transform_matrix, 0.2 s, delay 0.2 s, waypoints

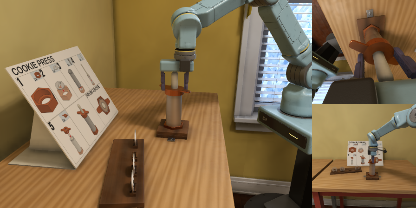R 627 116 1020, -1 0 -100, 95 -31 -1, 61. Base. Camera 918 922 1256, -23 -92 -33, -97 24 0
matrix: 0.311 0.950 -0.006 0.627 0.950 -0.311 -0.003 0.116 -0.005 -0.005 -1.000 1.020; gripper: 0.061
base: 0.000 0.000 0.000

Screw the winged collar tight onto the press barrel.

matrix: 0.925 0.380 0.002 0.645 0.380 -0.925 -0.007 0.135 -0.001 0.007 -1.000 1.021; gripper: 0.051
